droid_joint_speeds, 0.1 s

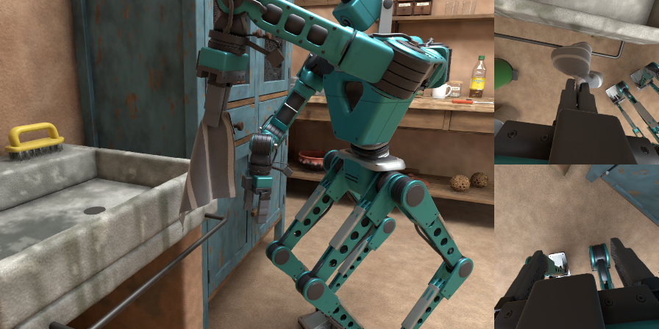R joints 28 18 -60 101 -152 98 -119, 363 -52 557, 9 -1 -100, -1 -100 1, 94. L joints 86 38 -62 71 81 -101 -14, 579 247 889, 15 -15 -98, -71 -71 0, 7. Torso joints 21. Camera 782 914 990, -36 -89 -26, -93 37 1

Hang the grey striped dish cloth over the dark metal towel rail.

[0.00, 0.00, 0.00, 0.00, 0.00, 0.00, 0.00, 0.00, -0.07, -0.26, -0.07, -0.31, -0.13, 0.18, -0.07, 0.93, 0.000]
